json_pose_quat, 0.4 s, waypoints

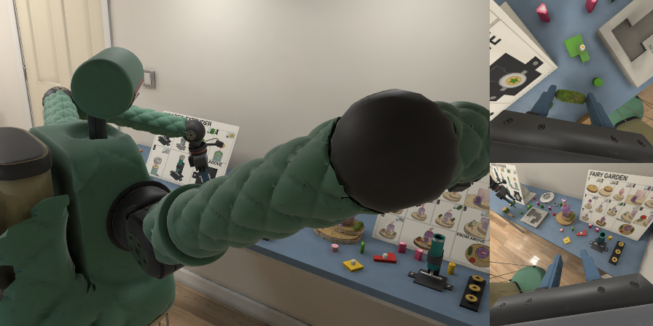R 629 -475 388, 40 60 -70, 84 -55 0, 35. L 624 400 93, 18 -13 -97, -57 -82 1, 57. Base. Camera -304 -910 795, 61 71 -36, 77 -64 2
{"right": {"position": [0.629, -0.475, 0.388], "rotation": [0.184, -0.810, -0.438, -0.344], "gripper": 0.035}, "left": {"position": [0.624, 0.400, 0.093], "rotation": [0.036, 0.949, -0.294, 0.106], "gripper": 0.057}, "base": [0.000, 0.000, 0.000]}

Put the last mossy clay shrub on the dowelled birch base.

{"right": {"position": [0.629, -0.476, 0.389], "rotation": [0.184, -0.810, -0.437, -0.344]}, "left": {"position": [0.683, 0.259, 0.095], "rotation": [0.064, 0.905, -0.407, 0.109], "gripper": 0.054}}
